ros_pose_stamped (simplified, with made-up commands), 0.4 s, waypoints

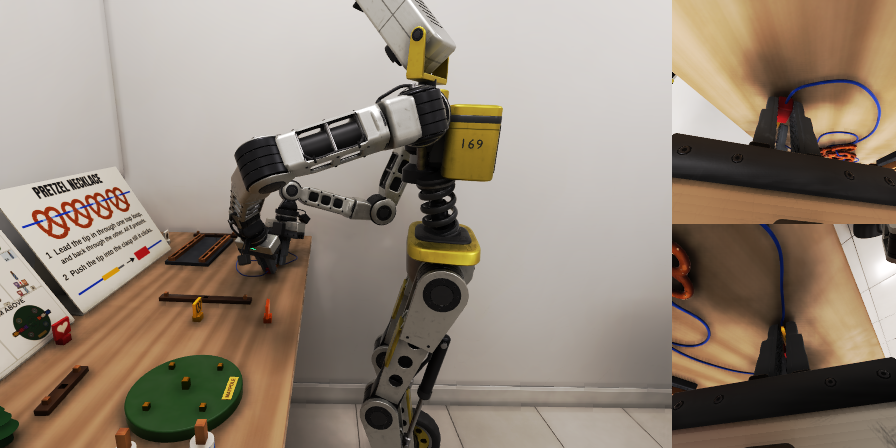R 415 -13 800, 5 28 -96, -98 19 0, 7. L 426 45 799, -9 -49 -87, 98 -18 0, 15. Base. Camera 44 951 1208, 20 -94 -27, -98 -22 4
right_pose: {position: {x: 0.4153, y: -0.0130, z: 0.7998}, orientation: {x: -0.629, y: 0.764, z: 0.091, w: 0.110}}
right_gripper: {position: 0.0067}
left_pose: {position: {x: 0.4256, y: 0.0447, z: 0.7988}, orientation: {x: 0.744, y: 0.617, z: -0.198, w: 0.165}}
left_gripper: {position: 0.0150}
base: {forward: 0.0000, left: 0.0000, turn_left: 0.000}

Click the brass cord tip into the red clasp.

right_pose: {position: {x: 0.4150, y: -0.0109, z: 0.8020}, orientation: {x: -0.630, y: 0.762, z: 0.095, w: 0.115}}
right_gripper: {position: 0.0000}
left_pose: {position: {x: 0.4223, y: 0.0370, z: 0.8002}, orientation: {x: 0.742, y: 0.615, z: -0.206, w: 0.171}}
left_gripper: {position: 0.0000}
base: {forward: 0.0001, left: 0.0000, turn_left: -0.001}
